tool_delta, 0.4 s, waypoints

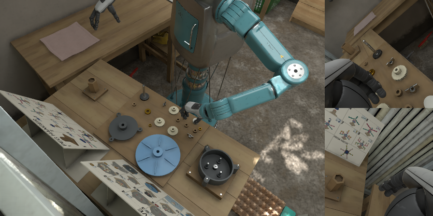R -260 662 973, 0 100 0, -88 0 -47, 96, tips 15 -12 123, 21 106 124, 4 106 125. L 137 863 566, -3 100 4, 79 5 -61, 31, tips 15 -23 125, 21 -69 126, 4 -69 126. Camera 973, 1 81 58, 100 -1 0

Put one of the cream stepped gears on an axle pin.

R500500500500500500500 L544388550499499500498t500499500i500501500m500500500
